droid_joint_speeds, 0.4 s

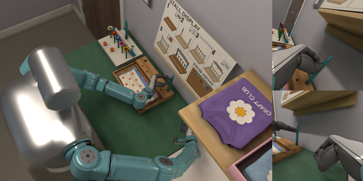R joints 76 35 -121 51 44 40 85, 611 -190 78, 8 74 -67, 90 24 37, 0, tips 21 44 80, 18 47 124, 6 44 75. L joints 48 -3 -65 61 -43 -74 173, 658 26 151, 92 -30 -26, -31 -95 -1, 0, tips 16 -42 122, 21 -55 124, 4 -55 124. Torso joints 314. Base. Camera 64 -550 1399, 28 42 -86, 85 -53 2

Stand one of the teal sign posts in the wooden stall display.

[-0.01, -0.01, 0.00, -0.01, 0.00, 0.00, 0.00, 1.00, 0.000, 0.000, 0.000, 0.000, 0.000, 0.000, 0.000, 0.000, 0.000, -0.11, 0.03, 0.13, 0.11, -0.18, 0.08, 0.00, 0.82, -0.001, 0.029, 0.007, 0.000, -0.019, 0.003, 0.000, -0.020, 0.004, 0.002, 0.000, 0.000, 0.000]
